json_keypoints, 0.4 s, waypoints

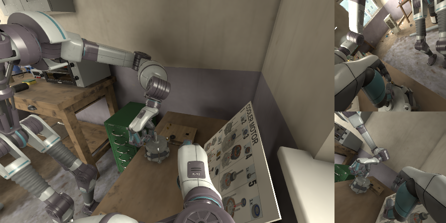R 771 -64 169, -9 56 -82, -14 81 57, 19, tips 24 31 133, 25 86 135, 8 54 93. L 556 89 77, 16 -9 -98, 49 87 1, 0, tips 25 -45 133, 28 -70 135, 9 -55 80. Base. Camera 811 -359 535, -27 82 -51, 96 28 -4
{"right": {"points": [782.1, -130.8, 267.7, 773.7, -79.5, 157.8, 768.3, -47.8, 180.0], "thumb": [24.4, 30.7, 133.4], "index": [25.4, 86.2, 135.1], "middle": [8.4, 54.2, 92.5]}, "left": {"points": [536.9, 99.1, 194.7, 561.4, 97.6, 76.8, 551.5, 80.2, 76.7], "thumb": [24.6, -45.2, 133.0], "index": [27.5, -70.5, 134.8], "middle": [9.0, -55.4, 79.8]}, "base": [0.0, 0.0, 0.000]}

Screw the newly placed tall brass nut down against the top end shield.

{"right": {"points": [782.2, -130.8, 267.6, 773.8, -79.4, 157.7, 768.3, -47.7, 179.9], "thumb": [24.4, 30.1, 133.4], "index": [25.4, 86.2, 135.0], "middle": [8.4, 54.8, 92.7]}, "left": {"points": [537.7, 98.9, 193.5, 562.6, 99.5, 75.5, 551.0, 78.9, 75.3], "thumb": [24.7, -40.4, 133.1], "index": [26.5, -74.8, 134.9], "middle": [9.0, -55.6, 79.4]}, "base": [0.0, -0.1, 0.000]}
